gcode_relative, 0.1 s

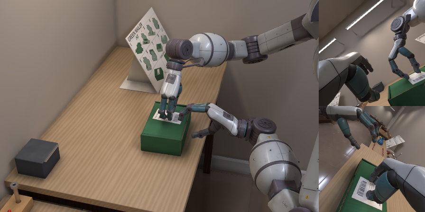R 632 -4 103, 4 -1 -100, 13 99 0, 30, tips 21 32 153, 30 83 155, 6 83 154. L 527 139 162, 85 4 -53, -53 -3 -85, 70, tips 21 -13 154, 30 -103 155, 6 -103 154. Base. Camera 326 1342 1028, 21 -81 -54, -97 -26 1

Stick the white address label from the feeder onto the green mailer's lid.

T1 G91 G1 X-0.5 Y0.2 Z-4.3 A0.0 B0.0 C0.0 S30.2
T2 G91 G1 X-0.3 Y0.4 Z0.1 A0.0 B0.0 C0.0 S70.2
